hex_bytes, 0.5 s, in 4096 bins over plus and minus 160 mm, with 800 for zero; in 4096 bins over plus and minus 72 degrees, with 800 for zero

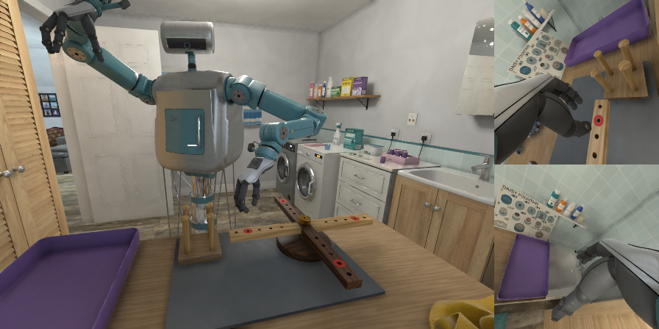R -449 -140 643, 0 100 0, -35 0 -94, 96, tips 15 -12 123, 21 106 124, 4 106 125. L 7 269 581, 0 100 -1, 59 0 81, 36, tips 15 -22 125, 24 -74 125, 7 -72 125. Base. Camera 431, 0 25 97, 100 0 0

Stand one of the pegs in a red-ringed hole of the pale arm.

800800800800800800000800800800800800800800800800B234A07D87F680080CC0980D7657E78008697F48018537F3800800800
